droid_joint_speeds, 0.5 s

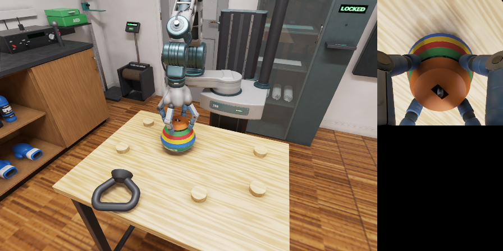R joints 70 -81 5 130 0 45 -80, 398 -107 113, 0 0 -100, 1 100 0, 84, tips 0 -51 157, 51 0 157, 0 52 157, -52 0 157. Torso joints 582. Base. Camera 982 180 558, -76 -31 -58, -38 92 0

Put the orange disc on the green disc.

[0.00, 0.00, 0.00, 0.00, 0.00, 0.00, 0.00, 0.42, 0.000, -0.022, 0.003, 0.035, -0.001, 0.005, 0.001, 0.033, 0.005, -0.031, -0.001, 0.005, 0.000, 0.000, 0.000, 0.000]
